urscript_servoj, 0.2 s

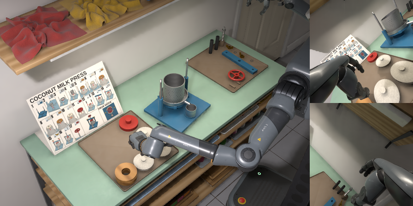R joints -14 62 34 137 58 -70 27, 489 -403 1161, 35 0 -94, 94 0 35, 66, tips 17 5 123, 27 88 125, 6 88 125, -13 40 66. L joints -3 65 10 82 99 -53 -48, 537 564 914, 23 -8 -97, -88 41 -24, 28, tips 17 -16 124, 26 -77 125, 6 -44 75, -13 -40 67. Torso joints 684. Base. Camera -144 1377 2236, 42 -57 -70, -81 -59 0
servoj([-0.2489, 1.0885, 0.5965, 2.3978, 1.0089, -1.2251, 0.4688]) # right
rq_move(79) # right
set_thumb([0.017, 0.005, 0.123]) # right
set_index([0.027, 0.088, 0.125]) # right
set_middle([0.006, 0.088, 0.125]) # right
set_ring([-0.013, 0.040, 0.066]) # right
servoj([-0.0544, 1.1335, 0.1782, 1.4346, 1.7230, -0.9241, -0.8460]) # left
rq_move(180) # left
set_thumb([0.017, -0.016, 0.124]) # left
set_index([0.026, -0.077, 0.125]) # left
set_middle([0.006, -0.044, 0.075]) # left
set_ring([-0.013, -0.040, 0.067]) # left
set_torso([0.684])
set_base([0.000, 0.000, 0.0000])

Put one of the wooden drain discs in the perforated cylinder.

servoj([-0.2485, 1.0892, 0.5954, 2.3974, 1.0082, -1.2250, 0.4692]) # right
rq_move(78) # right
set_thumb([0.017, 0.004, 0.123]) # right
set_ring([-0.013, 0.040, 0.067]) # right
servoj([0.0038, 1.1198, 0.1600, 1.2670, 1.7092, -0.9268, -0.9028]) # left
rq_move(182) # left
set_index([0.026, -0.076, 0.125]) # left
set_base([0.000, 0.000, 0.0001])
